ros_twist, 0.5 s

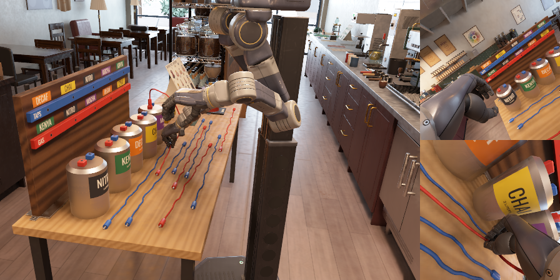R 288 -365 42, -10 -35 -93, 96 -28 0, 0, tips 15 40 126, 20 52 126, 3 52 126, -13 47 121, -28 49 109. L 284 269 395, 37 -30 -88, -78 41 -47, 26, tips 15 -26 125, 21 -67 125, 4 -68 125, -12 -68 121, -28 -70 109. Base. Camera 327 1263 734, -13 -92 -37, -99 12 4

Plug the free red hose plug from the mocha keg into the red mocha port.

right_twist: {linear: {x: 0.000, y: 0.000, z: 0.000}, angular: {x: 0.00, y: 0.00, z: 0.00}}
right_gripper: {position: 0.029}
right_thumb: {thumb_x: -0.005, thumb_y: -0.079, thumb_z: 0.016}
right_index: {index_x: 0.003, index_y: 0.060, index_z: 0.008}
right_middle: {middle_x: -0.001, middle_y: 0.046, middle_z: 0.003}
right_ring: {ring_x: 0.001, ring_y: 0.043, ring_z: 0.000}
right_little: {little_x: 0.002, little_y: 0.037, little_z: 0.000}
left_twist: {linear: {x: 0.000, y: 0.000, z: 0.000}, angular: {x: 0.00, y: 0.00, z: 0.00}}
left_gripper: {position: 0.027}
left_thumb: {thumb_x: 0.000, thumb_y: 0.000, thumb_z: 0.000}
left_index: {index_x: 0.000, index_y: 0.000, index_z: 0.000}
left_middle: {middle_x: 0.000, middle_y: 0.000, middle_z: 0.000}
left_ring: {ring_x: 0.000, ring_y: 0.000, ring_z: 0.000}
left_little: {little_x: 0.000, little_y: 0.000, little_z: 0.000}
cmd_vel: {linear: {x: 0.000, y: 0.000}, angular: {z: 0.000}}
